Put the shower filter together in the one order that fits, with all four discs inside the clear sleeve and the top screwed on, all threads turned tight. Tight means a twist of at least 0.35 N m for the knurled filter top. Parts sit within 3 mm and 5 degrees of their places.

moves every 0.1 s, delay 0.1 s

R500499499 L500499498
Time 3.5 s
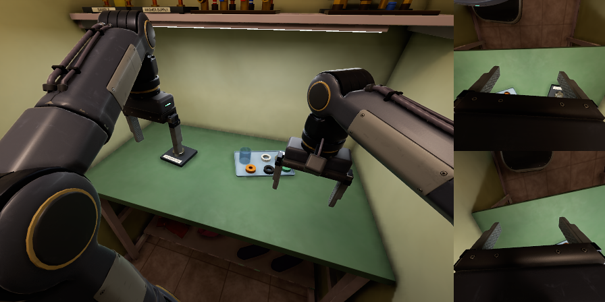C538 R543585318500600500409500541110e568539245 L458568343500600500409500541110e457536269

R500497499 L500497498
R500492498e500492500 L500491499e500492500
R500484498e500483499 L500484499e500483500
R500478499e500479500 L500478499e500479500
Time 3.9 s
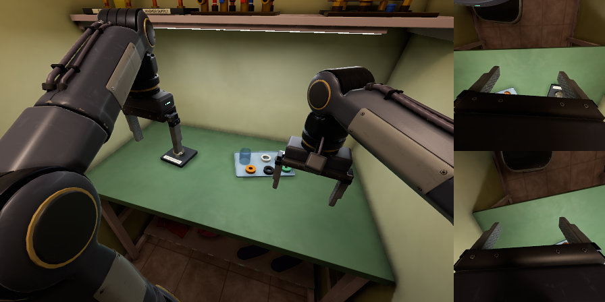C538 R543585318500600500409500541110e567540245 L458568343500600500409500541110e457537269

R500473499e500479501 L500473498e498479502
R501475499e500480501 L500475499e498480502
R500478499e500480500 L500478499e500480500
R500480498e500480500 L500480498e500480499
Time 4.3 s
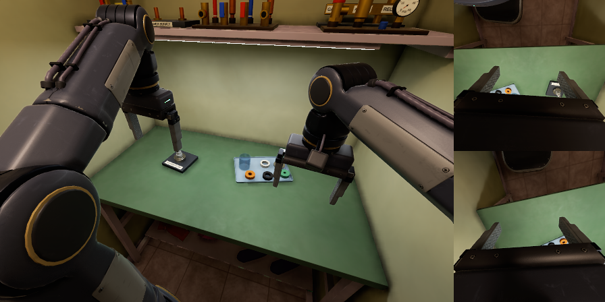C538 R543583318500600500409500541110e567540245 L458567343500600500409500541110e457537270

R500479498e500479499 L500479498e500480499
R500480498e500479499 L500480498e500480500
R500479499e500479500 L500479499e500479500
R500481499e500480500 L500480499e501479500
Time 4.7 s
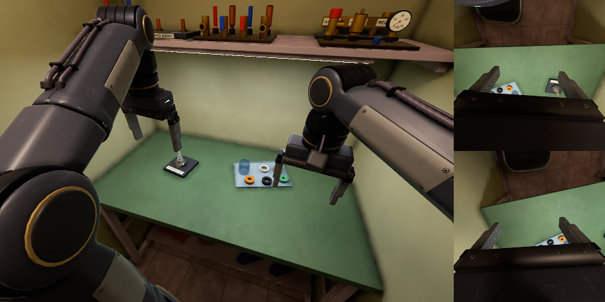C538 R543584318500600500409500541110e567540245 L458567343500600500409500541110e457537270

R500485499e501480499 L500484499e502479498
R500491498e501486499 Le502486497
hold
L500499498
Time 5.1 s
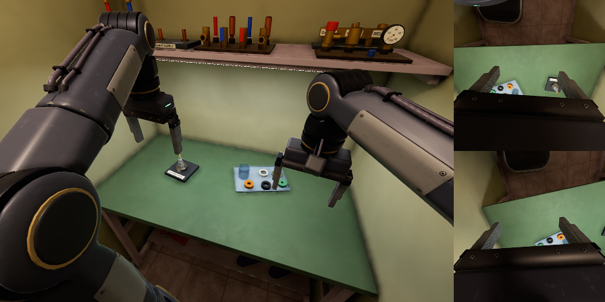C538 R543586318500600500409500541110e568539245 L458569343500600500409500541110e457536269

hold
hold
hold
B505500500
B515501500
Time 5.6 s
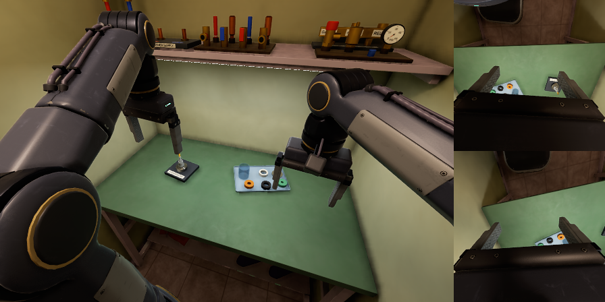C538 R543585318500600500409500541110e568539245 L458569343500600500409500541110e457536269

B529503500
R502501503 B541504501
B551505501
B558505501
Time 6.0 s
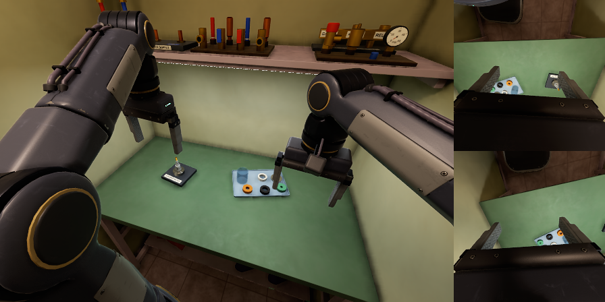C538 R543585319500600500409500541110e569539249 L458568343500600500409500541110e459536273

B561505501
B559505501
B557505500
B550505500
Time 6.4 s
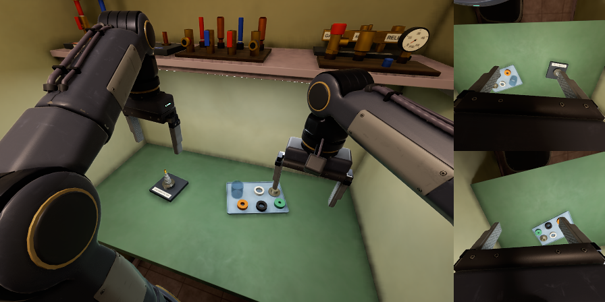C538 R543585318500600500409500541110e567539245 L458569343500600500409500541110e457536269

B539504501
B527502501
B513501500
hold
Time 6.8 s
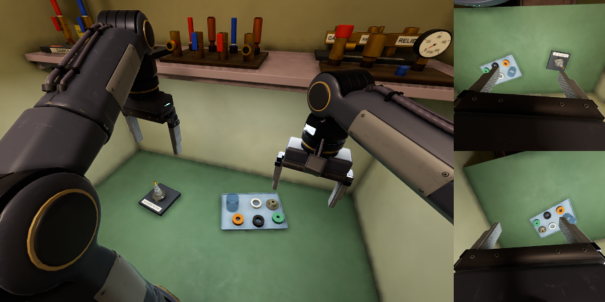C538 R543585318500600500409500541110e567539244 L458569342500600500409500541110e457536268

hold
hold
hold
hold
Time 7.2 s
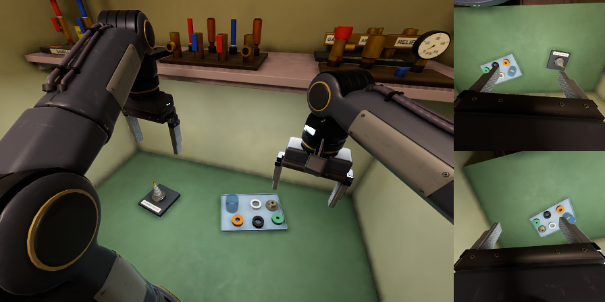C538 R543585318500600500409500541110e568539245 L458568343500600500409500541110e458536269

hold
hold
hold
hold
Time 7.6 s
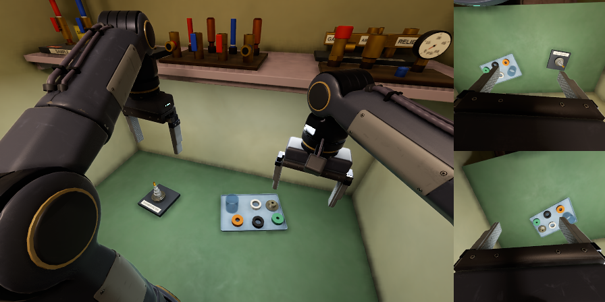C538 R543585318500600500409500541110e568539245 L458568343500600500409500541110e457536269

R508500494 L500508499500500500460
R516499489 L500519498500500500460
R527499482 L501532498500500500460
R536499476 L501543498
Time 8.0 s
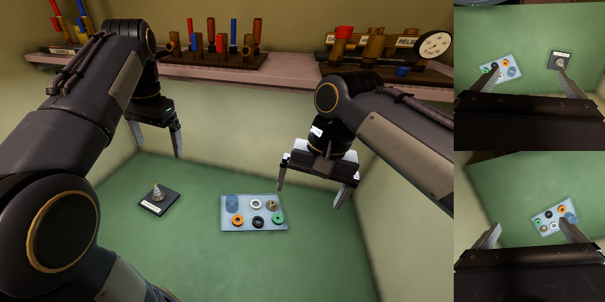C538 R545585317500600500409500541110e569539242 L458571343500600500409500541110e458536268

R541499474 L500549498501501500466e508500492
R543499473 L500551499e507500495
R542500473 L500552499e502500500
R538500475 L501550499500501500500e496500504
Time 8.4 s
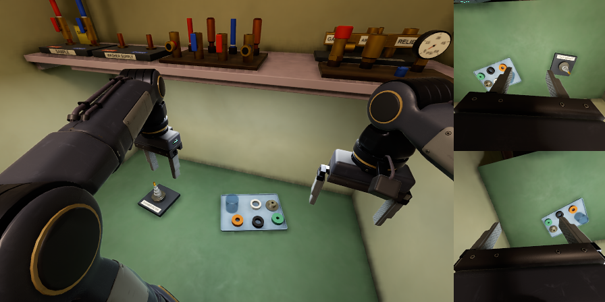C538 R563585306500600500409500541110e577539230 L458594343500600500409500542063e460536265

R530499480 L506550502e490500510
R520499486 L512547506e483501517
R509499493 L514533508
R502499498 L513519508501501500500e475504517
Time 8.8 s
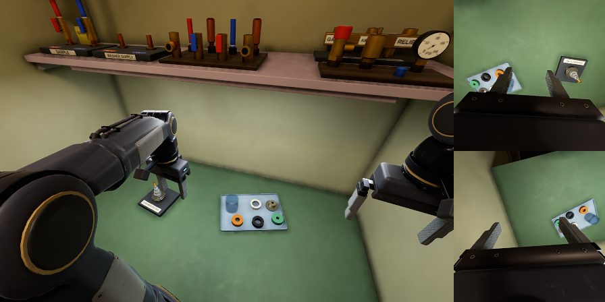C538 R576585298500600500409500541110e580540221 L460613344500600499410500543063e456536270

L514514506500501500500e456510522
L513512506e434521530
L514511508501500499500e432530538
L520513512e452532545
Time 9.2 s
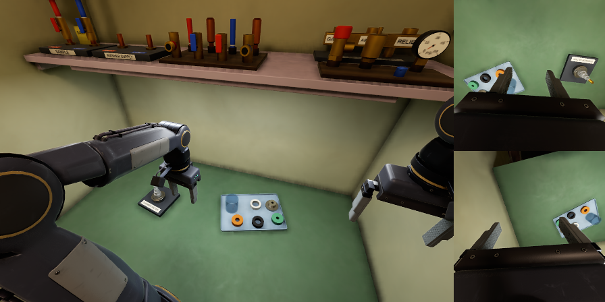C538 R577585297500600500409500541110e580540220 L466623347499600499410500544063e436541280

L526515514501501500500e473530550
R501500499 L531515515500501500500
L536516518
L541518521500501500500
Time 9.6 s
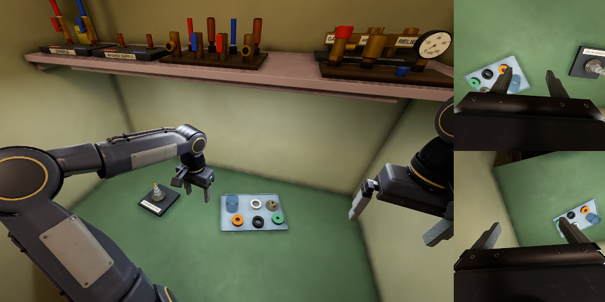C538 R577585297500600500409500541110e580540220 L478630354500600500411500545063e422554301

L544519522
L544519522501501500500e525527548
L544518522501501500500e529527543
L543517522501502499500e533525537
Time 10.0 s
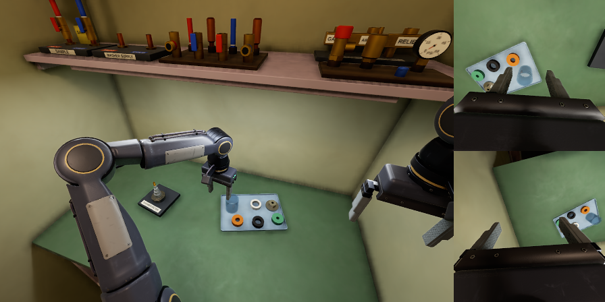C538 R577585297500600500409500541110e580540220 L496639363499600499411500546063e430566323

L543518522e536525532
L543519523e539526529
L542520522e540526525
L541523522500501499500
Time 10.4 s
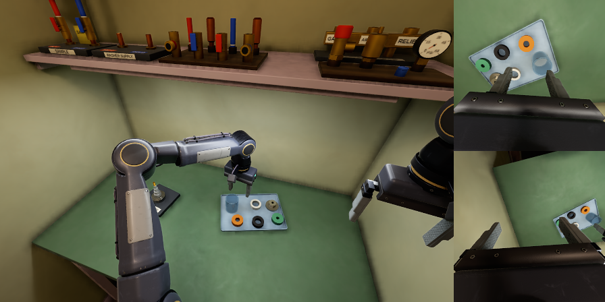C538 R577585297500600500409500541110e580540220 L515647373500600500412500547063e446577338

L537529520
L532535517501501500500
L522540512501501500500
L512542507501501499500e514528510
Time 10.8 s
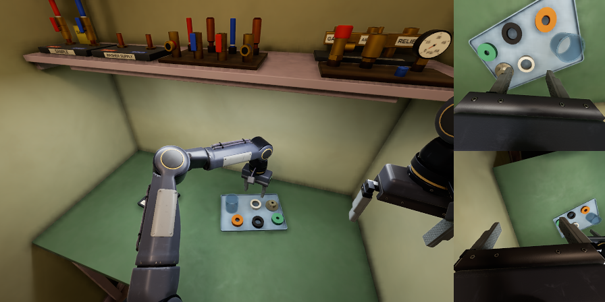C538 R577585297500600500409500541110e580540220 L531660382499600499412500548063e463589346

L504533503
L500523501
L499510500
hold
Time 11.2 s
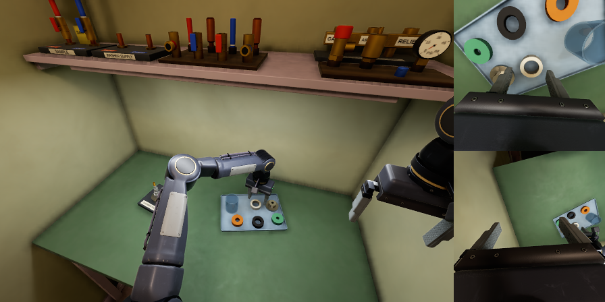C538 R577585297500600500409500541110e580540220 L535675384500600500413500549063e467598349

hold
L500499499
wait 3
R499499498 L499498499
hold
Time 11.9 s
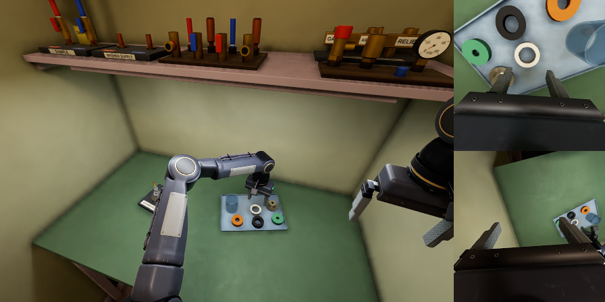C538 R577585297500600500409500541110e580540220 L534676384500600500413500549063e467598349

hold
hold
L498497490
L496496482
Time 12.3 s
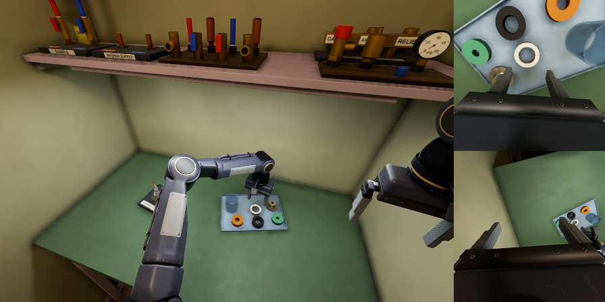C538 R577585297500600500409500541110e580540220 L534676384500600500413500549063e467598349

L496501482
L497508487
L498507492
hold
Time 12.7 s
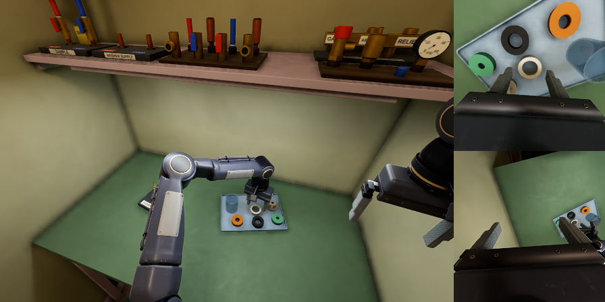C538 R577585297500600500409500541110e580540220 L533677377500600500413500549063e464595348

hold
hold
L500505499
L500510499
L500511499
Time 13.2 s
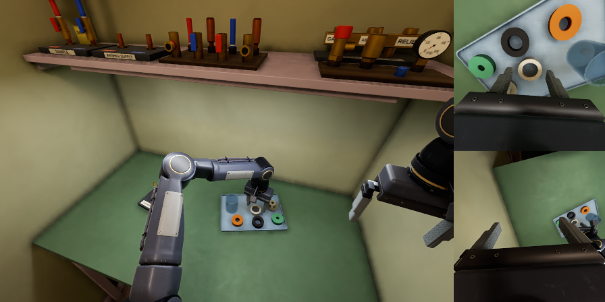C538 R577585297500600500409500541110e580540220 L533678377500600500413500549063e464596348

L500510500e501510503
L500509500
L499507499
L499504499
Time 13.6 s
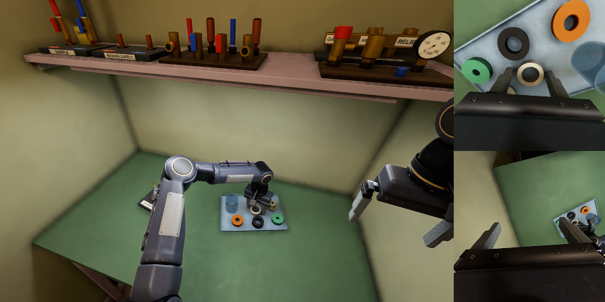C538 R577585297500600500409500541110e580540219 L533683377500600500413500549063e464599349

hold
hold
L500499499500500500482
hold
hold
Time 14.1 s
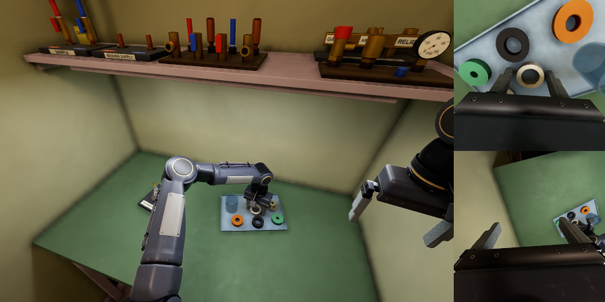C538 R577585297500600500409500541110e580540220 L533684377500600500413500549063e464600349

hold
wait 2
L499499500500500500496
hold
hold
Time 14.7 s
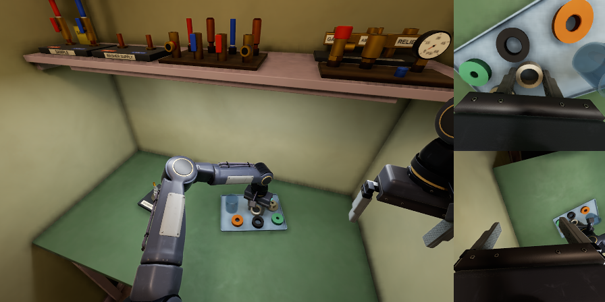C538 R577585297500600500409500541110e580540220 L533684377500600500413500549048e464600349

L500499499
hold
L500498499
L500491499
L499482499
L496470500
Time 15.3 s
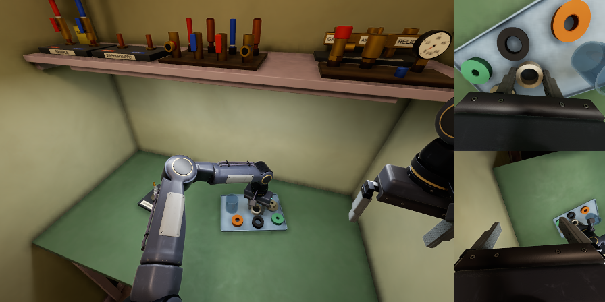C538 R577585297500600500409500541110e580540219 L533682377500600500413500549048e464599349

L490462500
L477461502e478480492
L465466504e469482491
L456474505e464484489
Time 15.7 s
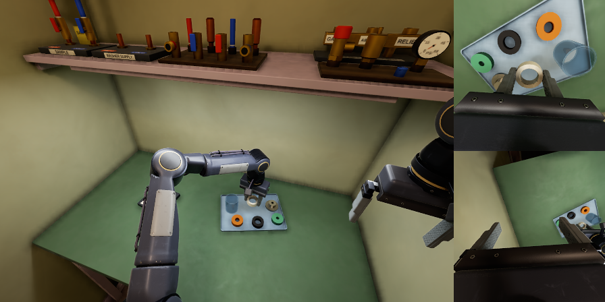C538 R577585297500600500409500541110e580540220 L526666378500600500413500549048e458590346

L452482506
L450488506
L449490506
L449491506e466492484
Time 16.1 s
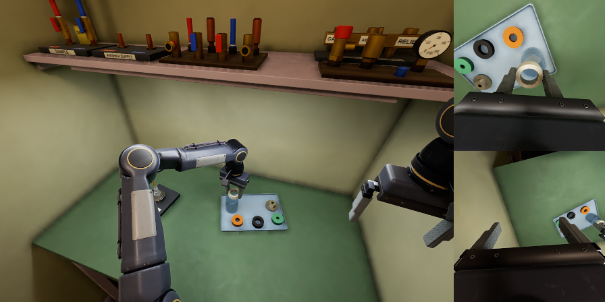C538 R577585297500600500409500541110e580540220 L505659381500600500413500549048e442583340

L449491506e468494483
L449492506e471494482
L449491506e473493481
L449491506e476493481
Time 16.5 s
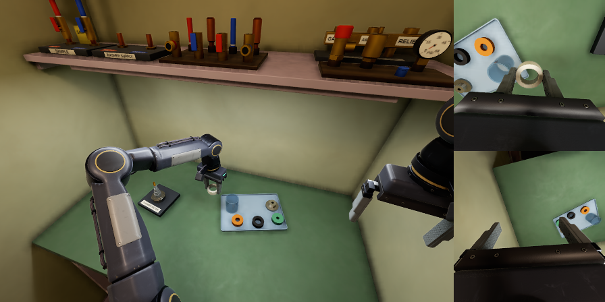C538 R577585297500600500409500541110e580540220 L485656383500600500413500549048e428579333

L449491506e478494481
L449491506e480496482
L448490506e481497483
L449491506e483499485
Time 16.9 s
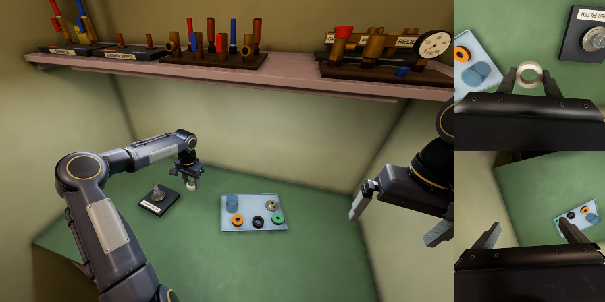C538 R577585297500600500409500541110e580540220 L460652387500600500413500549048e418577324

L450491506e486499486
L450492506e487501488
L449492506e488503490
L452495505e489506493
